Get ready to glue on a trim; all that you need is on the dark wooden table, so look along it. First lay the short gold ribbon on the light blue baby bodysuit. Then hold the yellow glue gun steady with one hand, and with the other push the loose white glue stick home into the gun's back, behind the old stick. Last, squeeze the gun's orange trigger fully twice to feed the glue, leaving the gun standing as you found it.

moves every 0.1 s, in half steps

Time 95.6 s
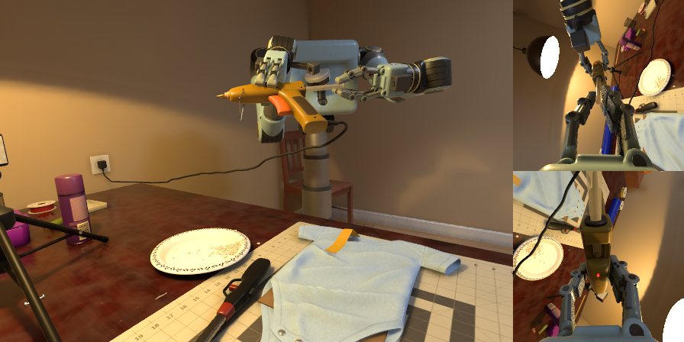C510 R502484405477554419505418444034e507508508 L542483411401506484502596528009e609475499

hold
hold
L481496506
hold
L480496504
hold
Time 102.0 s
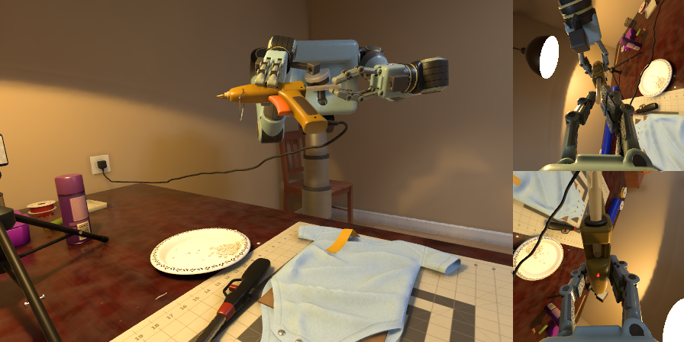C510 R502484405477554419505418444034e507508508 L541483411402507484502596528009e608473498

hold
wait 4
L481496506
hold
hold
hold
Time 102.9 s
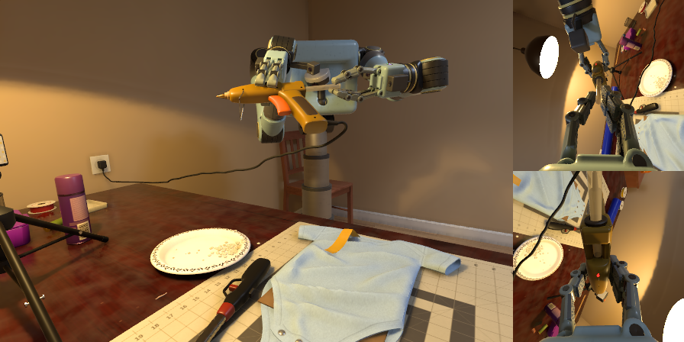C510 R502484405477554419505418444034e507508508 L540483410402507484502596528009e608473498

hold
L481498506
hold
hold
hold
hold
L480498504
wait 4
L481496506
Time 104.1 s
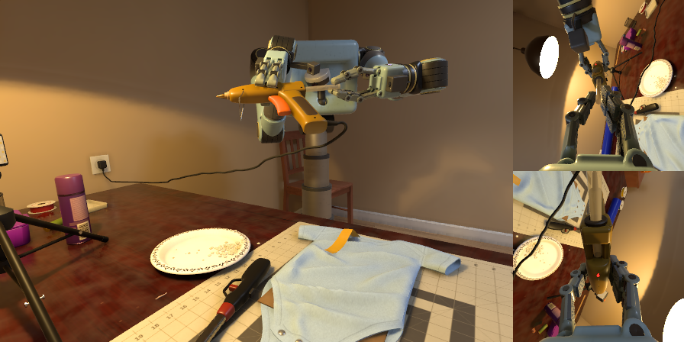C510 R502484405476554419505418444034e507508508 L540483410401506484502596528009e608472498

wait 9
L481496506
hold
hold
L481498506
hold
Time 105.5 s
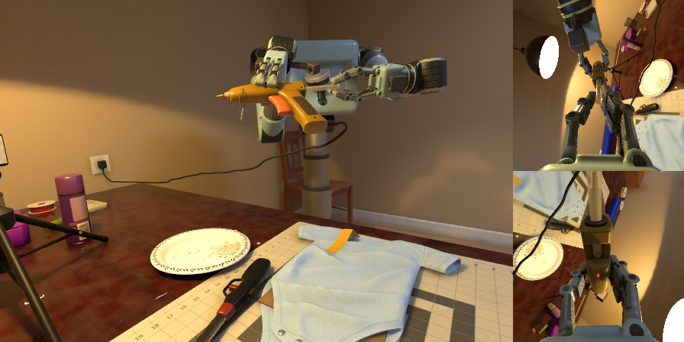C510 R502484405477554419505418444034e507508508 L540483410402506484502596528009e608472498

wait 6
L481496506
hold
hold
hold
hold
hold
L480496504
hold
hold
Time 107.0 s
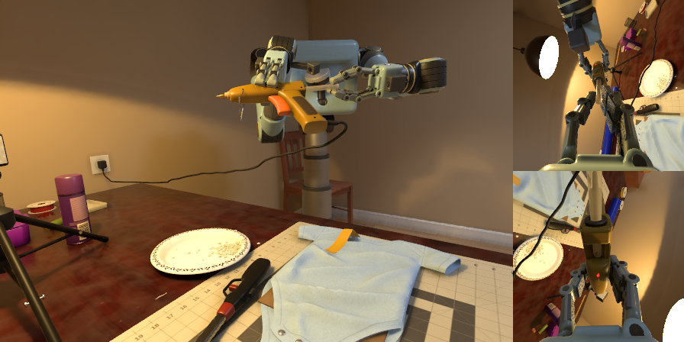C510 R502484405477554419505418444034e507508508 L539483410401506484502596528009e608471498

L483498506
hold
hold
L481498506
hold
hold
hold
hold
L481496506
hold
hold
hold
hold
hold
L481498506
hold
hold
L481496506
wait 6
